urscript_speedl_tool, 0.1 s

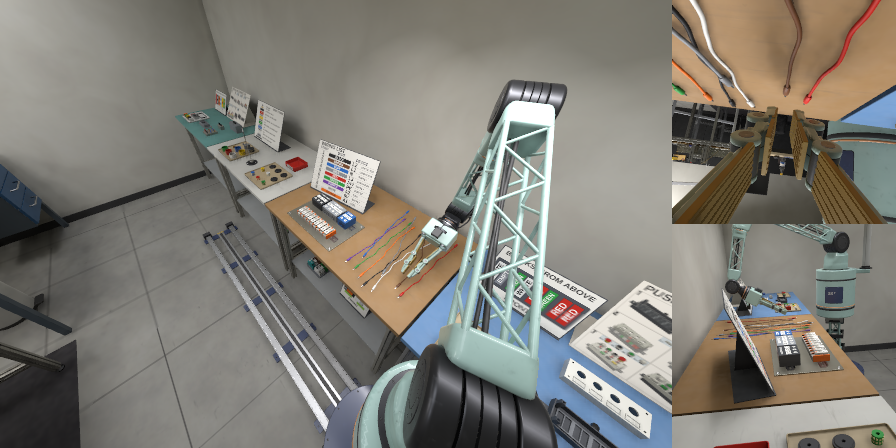R 304 794 537, -66 50 -56, 65 0 -76, 18. Base. Head -20 44. Camera 861, 0 70 72, 100 0 0

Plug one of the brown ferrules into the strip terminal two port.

speedl(in_tool([0.009, 0.001, 0.019, 0.00, 0.00, 0.00]), a=5)
rq_move(229)
set_base([0.000, 0.000, 0.00])
set_head([0.00, 0.00])
